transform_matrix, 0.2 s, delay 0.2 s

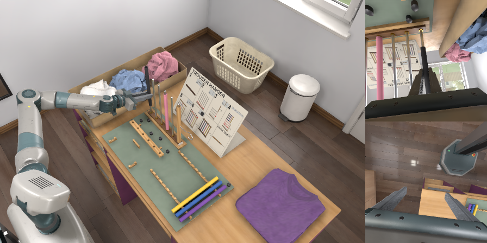R 332 -505 312, 0 0 -100, 0 100 0, 128. L 742 504 185, 94 -1 -35, 0 100 -1, 17. Base. Camera 143 -552 1442, 39 49 -78, 79 -62 0
right matrix: -1.000 0.000 -0.002 0.332 0.000 1.000 0.002 -0.505 0.002 0.002 -1.000 0.312; gripper: 0.128
left matrix: -0.347 0.004 0.938 0.742 -0.007 1.000 -0.006 0.504 -0.938 -0.009 -0.347 0.185; gripper: 0.017
base: 0.000 0.000 0.000

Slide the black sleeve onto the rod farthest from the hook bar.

right matrix: -1.000 0.000 -0.002 0.332 0.000 1.000 0.001 -0.505 0.002 0.001 -1.000 0.313
left matrix: -0.347 0.004 0.938 0.741 -0.006 1.000 -0.006 0.504 -0.938 -0.008 -0.347 0.125; gripper: 0.014
